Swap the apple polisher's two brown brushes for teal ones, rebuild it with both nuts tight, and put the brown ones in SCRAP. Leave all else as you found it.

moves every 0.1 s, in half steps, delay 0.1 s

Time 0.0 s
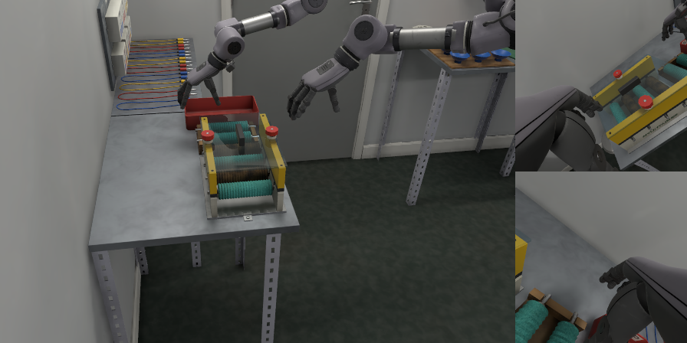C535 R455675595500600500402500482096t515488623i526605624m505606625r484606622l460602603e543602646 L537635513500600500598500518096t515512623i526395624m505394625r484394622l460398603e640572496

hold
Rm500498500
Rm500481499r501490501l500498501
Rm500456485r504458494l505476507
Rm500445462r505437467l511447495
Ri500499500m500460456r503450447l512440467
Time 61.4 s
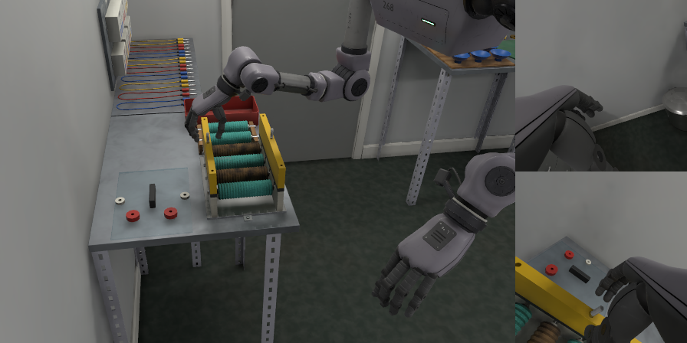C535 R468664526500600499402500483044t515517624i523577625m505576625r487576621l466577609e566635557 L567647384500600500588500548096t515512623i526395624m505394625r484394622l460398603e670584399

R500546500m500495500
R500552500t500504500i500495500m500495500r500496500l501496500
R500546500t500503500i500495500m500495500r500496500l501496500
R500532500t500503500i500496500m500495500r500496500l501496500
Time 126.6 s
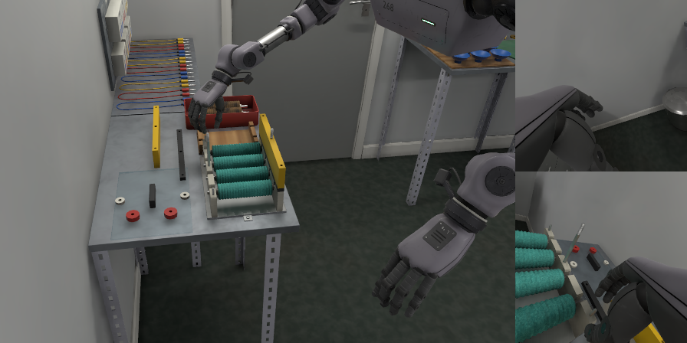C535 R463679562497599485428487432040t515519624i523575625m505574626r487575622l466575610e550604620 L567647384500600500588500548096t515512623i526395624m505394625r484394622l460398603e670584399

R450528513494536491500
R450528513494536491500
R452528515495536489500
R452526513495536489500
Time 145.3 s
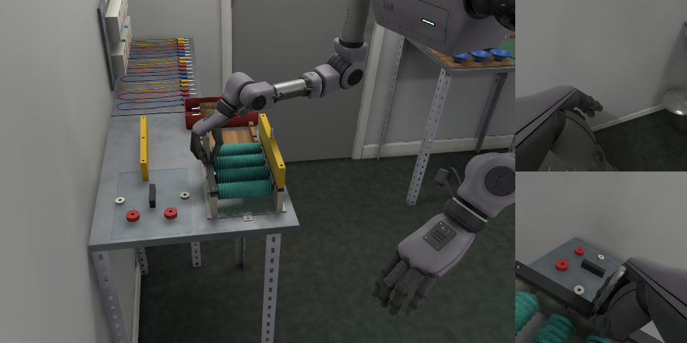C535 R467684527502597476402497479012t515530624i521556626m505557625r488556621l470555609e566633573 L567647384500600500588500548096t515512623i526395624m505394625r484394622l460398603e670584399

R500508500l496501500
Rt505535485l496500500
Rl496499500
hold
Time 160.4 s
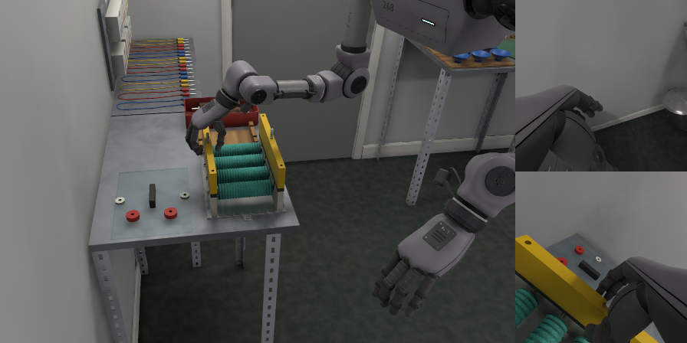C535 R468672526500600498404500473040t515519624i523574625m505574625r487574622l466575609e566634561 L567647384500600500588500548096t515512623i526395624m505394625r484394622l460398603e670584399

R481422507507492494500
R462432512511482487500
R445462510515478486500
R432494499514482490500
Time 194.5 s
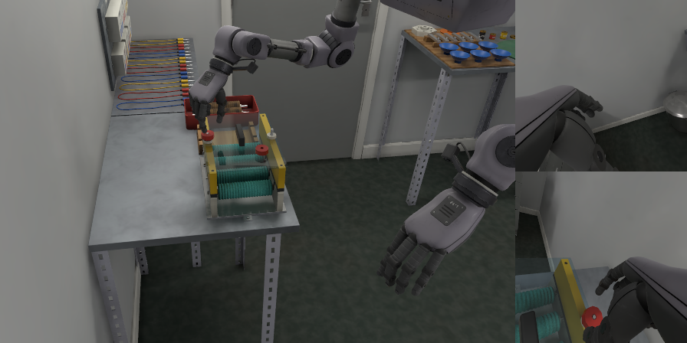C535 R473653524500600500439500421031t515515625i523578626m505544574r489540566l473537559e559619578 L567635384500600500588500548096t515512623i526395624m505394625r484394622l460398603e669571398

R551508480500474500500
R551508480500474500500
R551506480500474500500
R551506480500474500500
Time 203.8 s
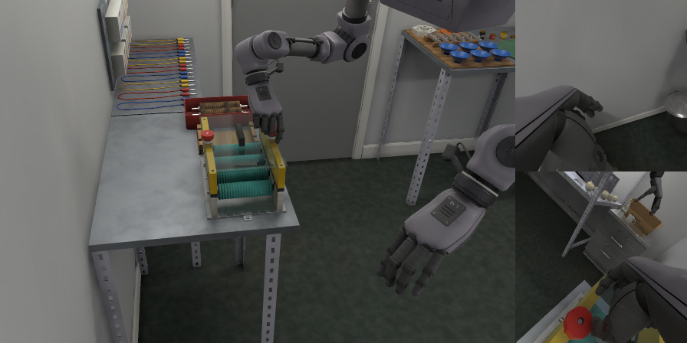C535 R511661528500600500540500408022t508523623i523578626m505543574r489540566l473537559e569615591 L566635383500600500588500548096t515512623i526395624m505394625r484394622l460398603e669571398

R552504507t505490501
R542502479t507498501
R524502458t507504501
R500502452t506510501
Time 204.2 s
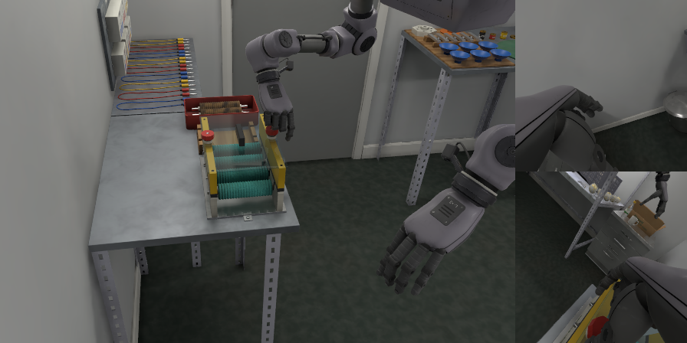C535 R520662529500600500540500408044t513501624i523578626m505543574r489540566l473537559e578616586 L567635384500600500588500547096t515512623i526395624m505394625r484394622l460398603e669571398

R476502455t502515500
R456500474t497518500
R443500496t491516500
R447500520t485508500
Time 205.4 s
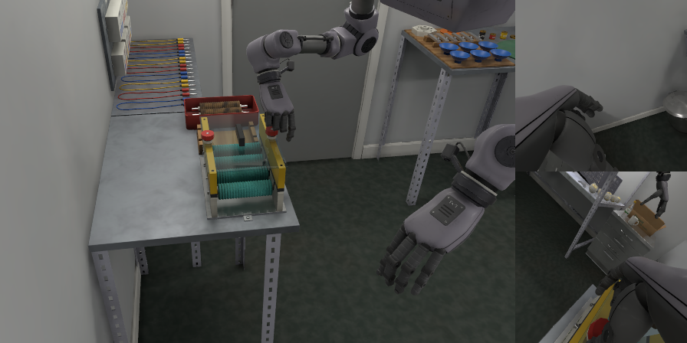C535 R520662528500600501540500408044t514502624i523578626m505543574r489540566l473537559e578616585 L567635384500600500588500547096t515512623i526395624m505394625r484394622l460398603e669571398

R468500459t500514500
R451500480t497515500
R443498503t489515500
R451500525t484505500
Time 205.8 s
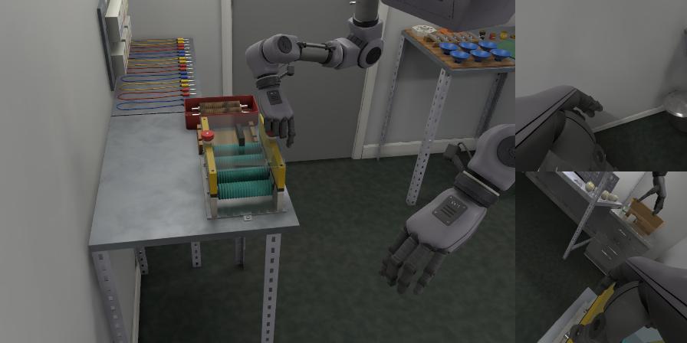C535 R516662522501600500538500407024t531522623i523578626m505543574r489540566l473537559e573619579 L568635384500600500588500548096t515512623i526395624m505394625r484394622l460398603e670571398

R475504548t485492501
R510506553t488485502
R534506543t493479503
R547506523t498478503
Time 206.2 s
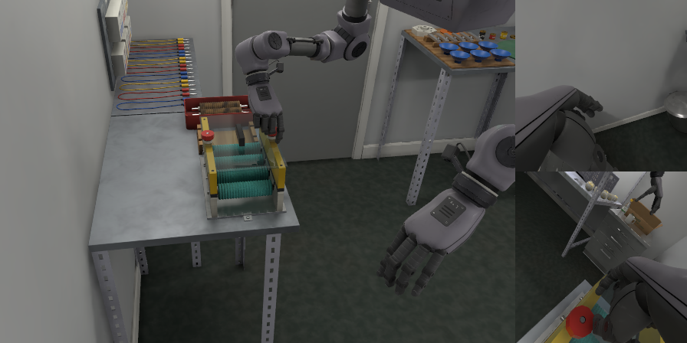C535 R512662528499600499540500408018t504528621i523578626m505543574r489540566l473537559e570614591 L566635383500600500588500548096t515512623i526395624m505394625r484394622l460398603e669570398

R553506496t509486502
R548502479t512496501
R543502484t512506501
R527502507t512514501
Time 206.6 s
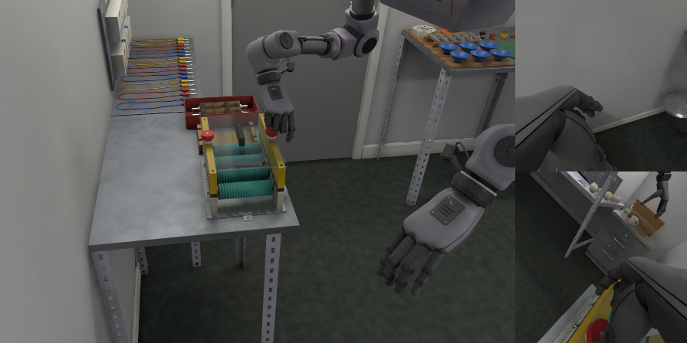C535 R520662529500600500540500408048t508498623i523578626m505543574r489540566l473537559e579615588 L566635384500600500588500547096t515512623i526395624m505394625r484394622l460398603e669571398

R490502532t507512500
R451498542t502507500
R433498520t499504500
R444498498
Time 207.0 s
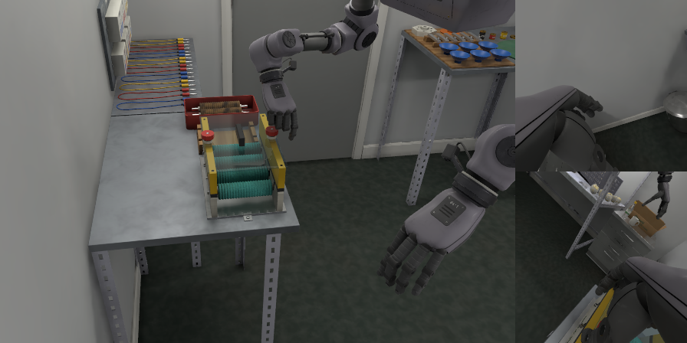C535 R517662534500600500540500408032t517514624i523578626m505543574r489540566l473537559e570611598 L567635384500600500588500548096t515512623i526395624m505394625r484394622l460398603e669571398

R467498494
hold
hold
hold
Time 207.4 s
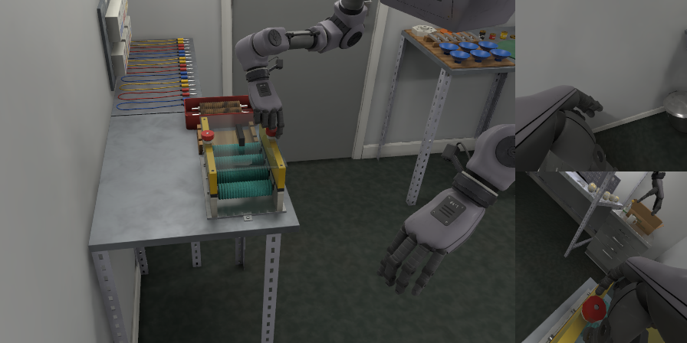C535 R511662533501600500540500408031t516515624i523578626m505543574r489540566l473537559e566611598 L567635384500600500588500548096t515512623i526395624m505394625r484394622l460398603e669571398

hold
hold
R502502499
hold
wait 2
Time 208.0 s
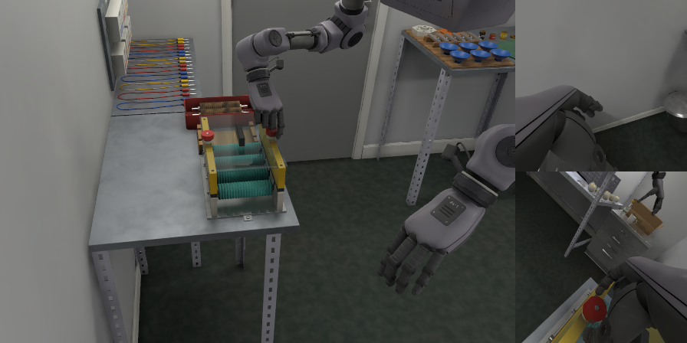C535 R512662533500600500540500408031t516515624i523578626m505543574r489540566l473537559e566611597 L567635384500600500588500548096t515512623i526395624m505394625r484394622l460398603e669571398

Ri500498500
Rt499504500i499495500
hold
Rt500504500i500495500
Rt500504500i499494500
hold
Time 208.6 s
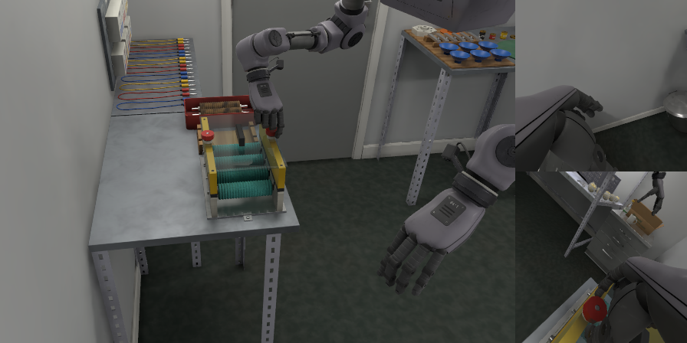C535 R512662533500600500540500408024t515519624i523572626m505543574r489540566l473537559e566611597 L567635384500600500588500548096t515512623i526395624m505394625r484394622l460398603e669571398

Rt500503501i499494500
Rt500503500i500499499
Rt500504500
Rt500507499i499491498
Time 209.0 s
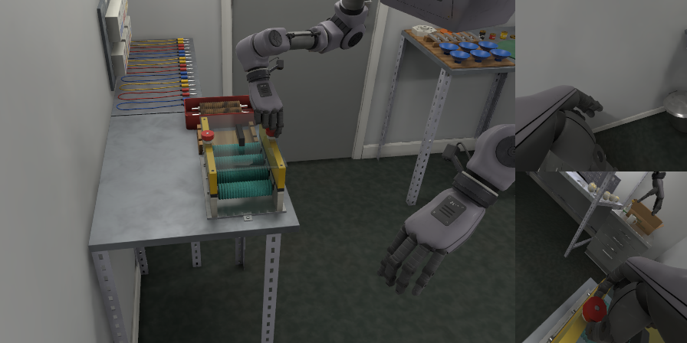C535 R511662533500600500540500408019t515522624i523570625m505543574r489540566l473537559e566611597 L567635384500600500588500548096t515512623i526395624m505394625r484394622l460398603e669571398

Rt502519495i498477493m500500498r500500498l500501498
Rt503531489i497466486m500500497r500500497l500500497
Rt504534487i497465484m500500497
Ri497465484m500500497r500500497l500500498
Rm500500497r500500497l500500498
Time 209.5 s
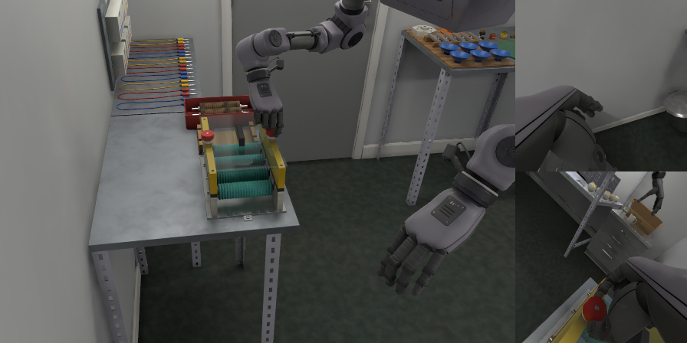C535 R512663533501600500539500408016t514524624i522567625m505543571r489540563l473537556e566611597 L567635384500600500588500548096t515512623i526395624m505394625r484394622l460398603e669571398

Rm500500497l500500498
Rm500500497r500500497l500500498
hold
R498498499500502500500m500500497r500501497l500501498
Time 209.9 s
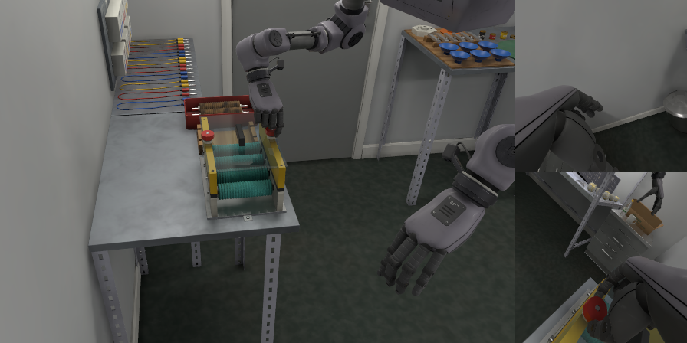C535 R512662533501600500539500408016t514524624i522567625m505544567r489540559l473538554e566611598 L567635384500600500588500548096t515512623i526395624m505394625r484394622l460398603e669571398

R498498501501520502500
R498498501501540502500
R496498501501552502500m500501498r500501499l500501499
R496498501500552500500
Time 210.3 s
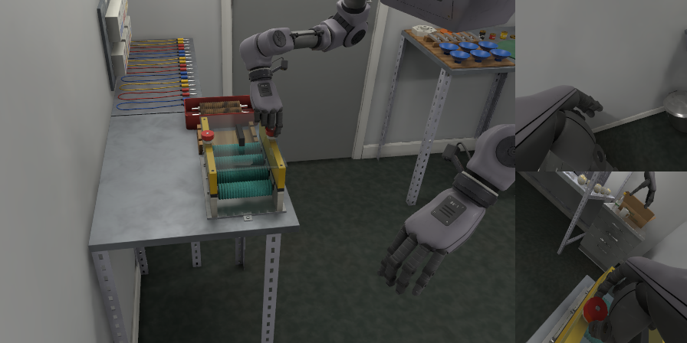C535 R512663534501600500522500402015t510525624i522566625m505544564r488541557l473539552e571609601 L567635384500600500588500548096t515512623i526395624m505394625r484394622l460398603e669571398

R496498501500554500500t511532488r500501499l500501499
R495496503501552502500
R497498503501554502500
R497498503501554502500t513533488
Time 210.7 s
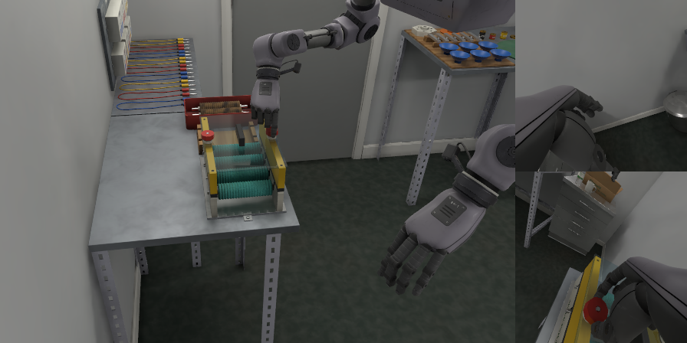C535 R512662534501600500485500401014t509525623i522565625m505545563r488543556l472540551e581608600 L567635383500600500588500548096t515512623i526395624m505394625r484394622l460398603e669571398

R497498503502554501500
R499498504502552501500
R499498504502540501500
R499498504501526502500t515533487
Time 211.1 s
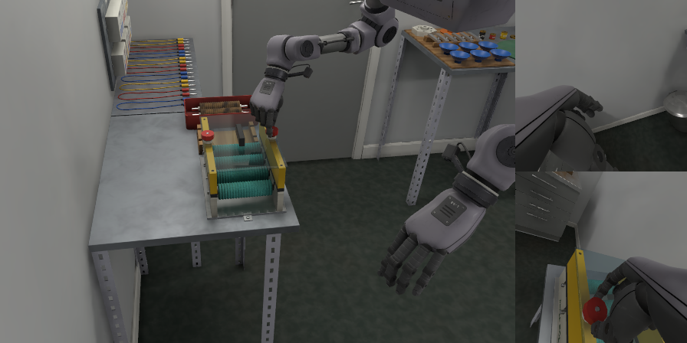C535 R511662534501600500451500413014t509526623i522565625m505545563r488543556l472540551e594608592 L567635383500600500588500548096t515512623i526395624m505394625r484394622l460398603e669571398

R499498502501520502500
R499498502502520499500
R501498502502520499500
R501498502502518499500
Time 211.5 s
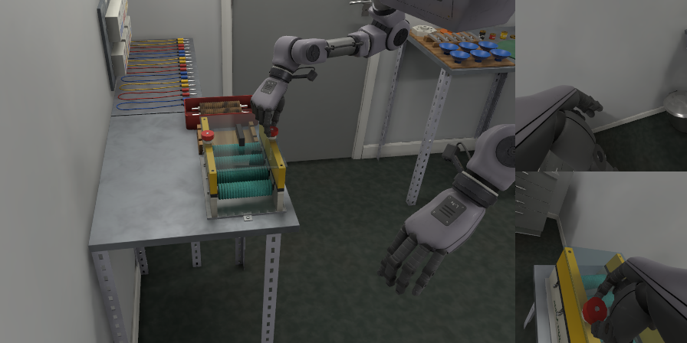C535 R511662534501600500439500421014t509526623i522565625m505545563r488543556l472540551e598609587 L567635383500600500588500548096t515512623i526395624m505394625r484394622l460398603e669571398

R501498504500518500500t516533487
R501498502500520500500
R501498502502520501500
R501498502502520499500t517533487
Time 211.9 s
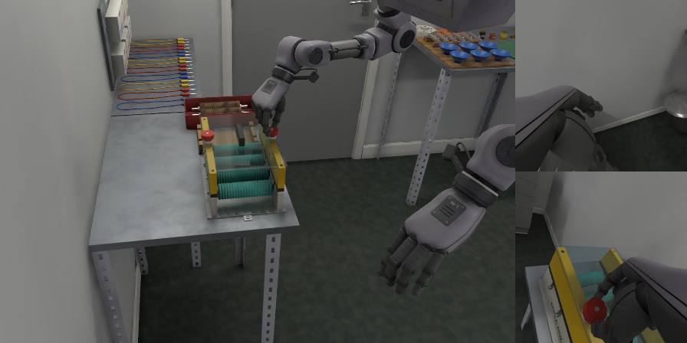C535 R511662534500600500430500428014t509526623i522565625m505545563r488543556l472540551e602609582 L567635383500600500588500548096t515512623i526395624m505394625r484394622l460398603e669571398

R500500500500498500500
hold
Rt518534486
hold
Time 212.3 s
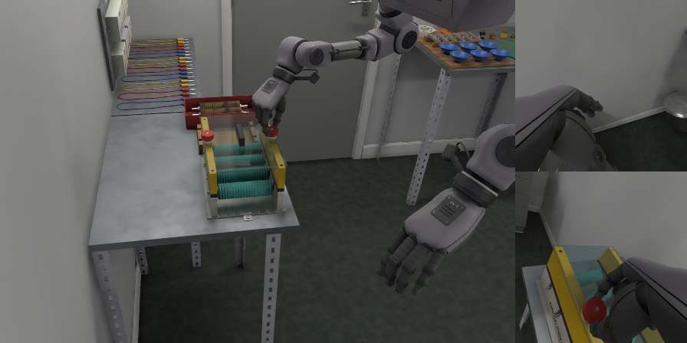C535 R511662534500600500431500428015t511525624i522565625m505545563r488543556l472540551e601609582 L567635384500600500588500548096t515512623i526395624m505394625r484394622l460398603e669571398

hold
Rt513526491i498474489
Rt505509498i499491497
Rt500499500i500501500
hold
Rt501500500i500501500
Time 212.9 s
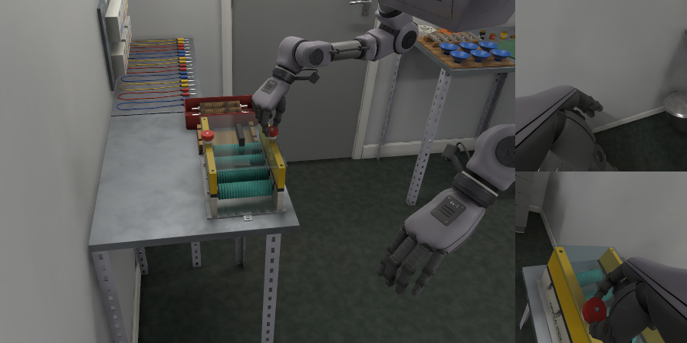C535 R511662534500600500431500428017t511523624i522567625m505545563r488543556l472540551e602609582 L567635384500600500588500548096t515512623i526395624m505394625r484394622l460398603e669571398

Rt501500500
Rt501498500i500502500
Rt502494500i501506500m500499503r500499503l500499502
Rt503491500i501510500m500499507r500498506l500499504
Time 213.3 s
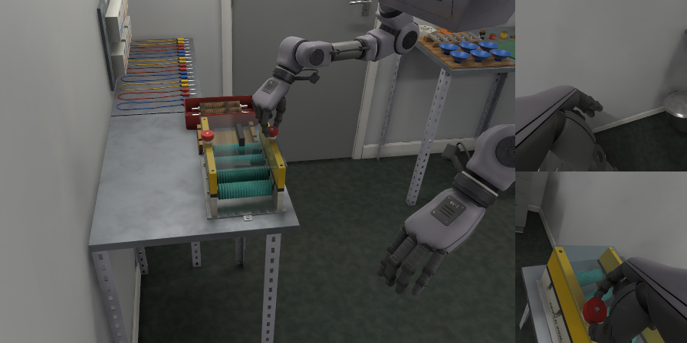C535 R511662534500600500430500429022t512520624i523570626m505544564r488542557l472539552e602609582 L567635384500600500588500548096t515512623i526395624m505394625r484394622l460398603e669571398

Rt503491500i501511500m500498507r500497507l501498505
Rt502492500i501511500m500500506r500499506l500499505
Rt501492500i501509500m500500504r500500504l500499504
Rm500501503
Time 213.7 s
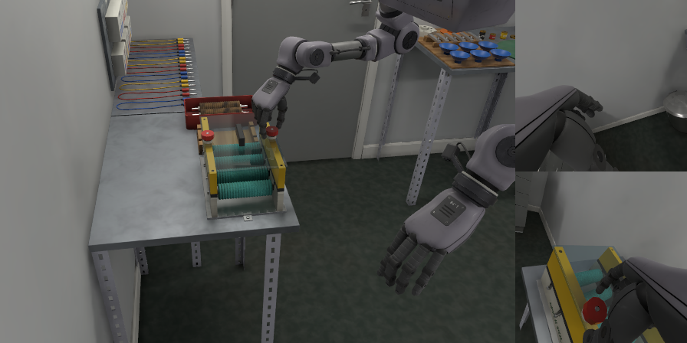C535 R511662534500600500430500429039t515510624i524584626m505543572r489540564l473538558e602609582 L567635384500600500588500548096t515512623i526395624m505394625r484394622l460398603e669571398

Ri500502500
Rm500500501r500500501l500500501
Rm500500501
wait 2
R500498500
R500488500
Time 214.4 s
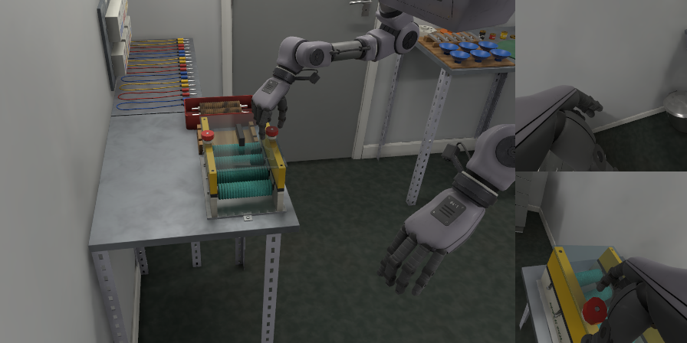C535 R511662534500600500430500429043t515506624i524586626m505544574r489540566l473537560e602609582 L567635384500600500588500548096t515512623i526395624m505394625r484394622l460398603e669571398

R500476500
R501460502
R500452500
R500458500
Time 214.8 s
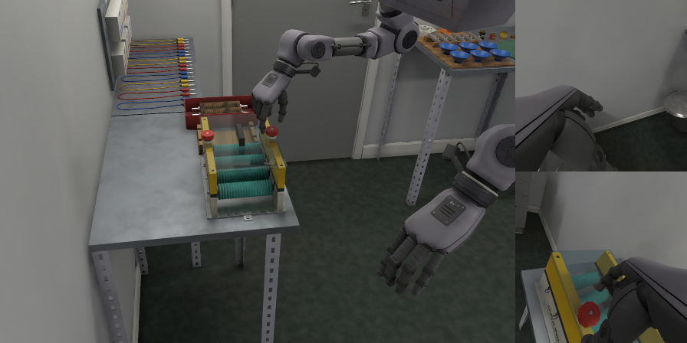C535 R511655534500600500430500429043t515506624i524586626m505544574r489540566l473537560e602609583 L567635384500600500588500548096t515512623i526395624m505394625r484394622l460398603e669571398

R500470500
R500484500
hold
hold
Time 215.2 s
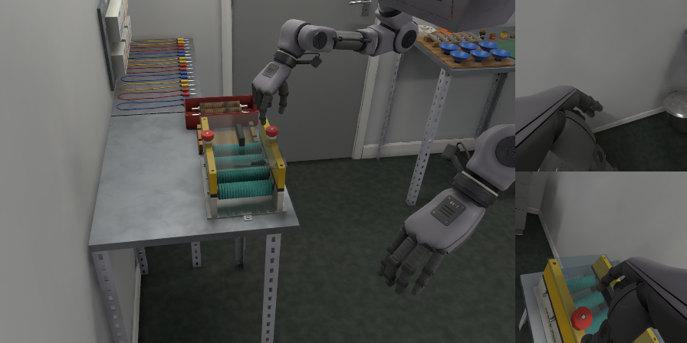C535 R511651534500600500430500429043t515506624i524586626m505544574r489540566l473537560e601609583 L567635384500600500588500548096t515512623i526395624m505394625r484394622l460398603e669571398

hold
R500500500
R500490500e497490505 L500490500e500490500
R500476500e497474505 L500476500e500476500
R500460500e499460504 L500458500e497444488
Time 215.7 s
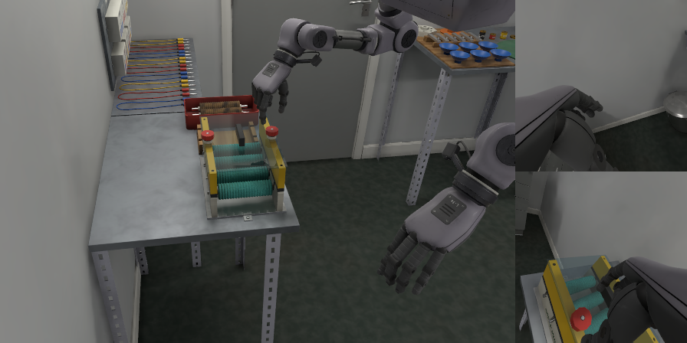C535 R511648534500600500430500429043t515506624i524586626m505544574r489540566l473537560e601607583 L567633384500600500588500548096t515512623i526395624m505394625r484394622l460398603e669568398

R500448500e499456502 L502448499e488398462
R500442500e497452503 L501442498e485390458
R499446498e499452502 L500444500e489418476
R500452500e500454500 L501452502e499450498
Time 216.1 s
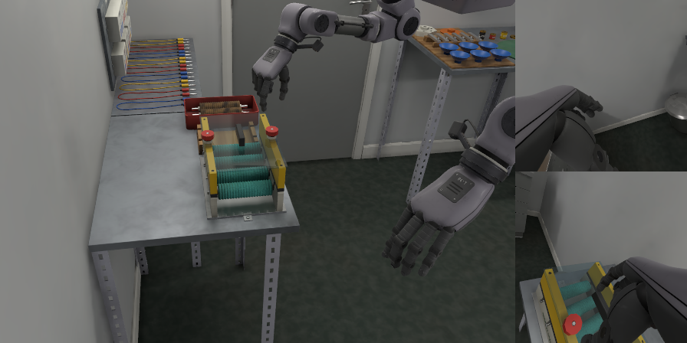C535 R511638534500600500430500429043t515506624i524586626m505544574r489540566l473537560e601597584 L567622383500600500588500548096t515512623i526395624m505394625r484394622l460398603e667550392

R500454500e500452500 L502454499e503460505
R500462500e500454500 L501462498e514508536
R500478500e501466502 L500476500e514534546
hold
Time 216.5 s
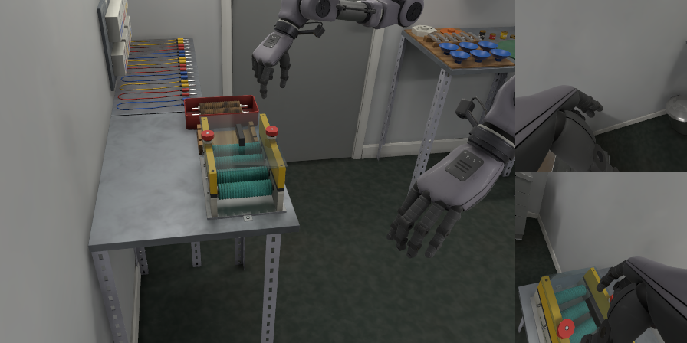C535 R511630534500600500430500429043t515506624i524586626m505544574r489540566l473537560e601588583 L567614384500600500588500548096t515512623i526395624m505394625r484394622l460398603e669549397

hold
hold
hold
hold
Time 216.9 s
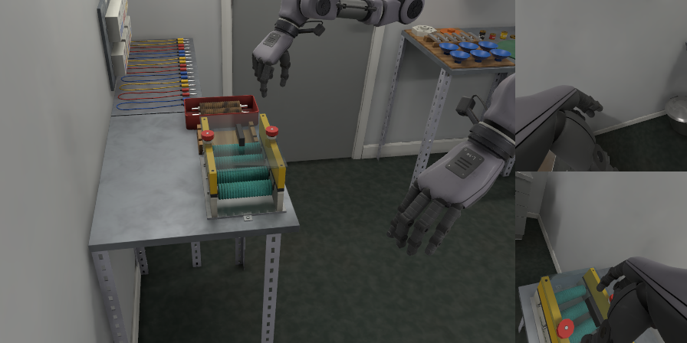C535 R511630534500600500430500429043t515506624i524586626m505544574r489540566l473537560e601588584 L567614384500600500588500548096t515512623i526395624m505394625r484394622l460398603e669550398

hold
hold
hold
hold
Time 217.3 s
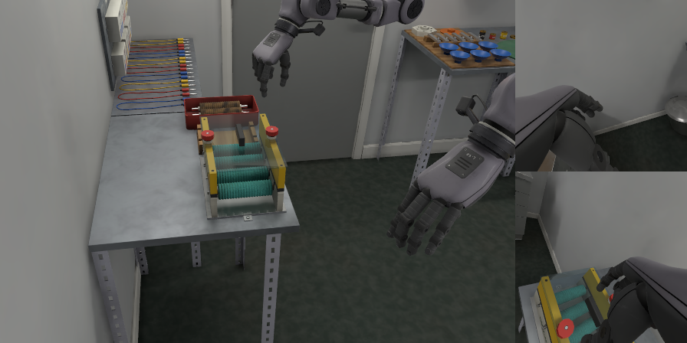C535 R511630534500600500430500429043t515506624i524586626m505544574r489540566l473537560e601588584 L567614384500600500588500548096t515512623i526395624m505394625r484394622l460398603e669550398

hold
hold
hold
hold
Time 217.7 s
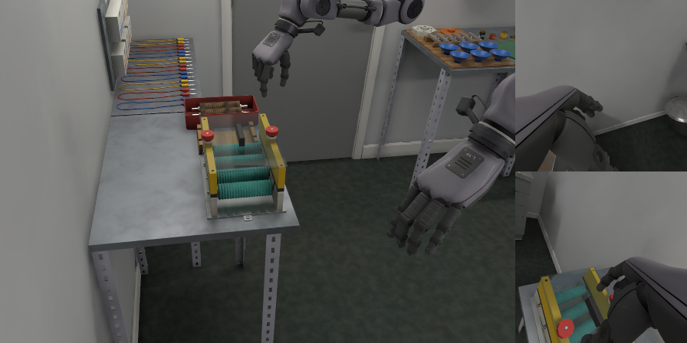C535 R511630534500600500430500429043t515506624i524586626m505544574r489540566l473537560e601588584 L567614384500600500588500548096t515512623i526395624m505394625r484394622l460398603e669550398

done
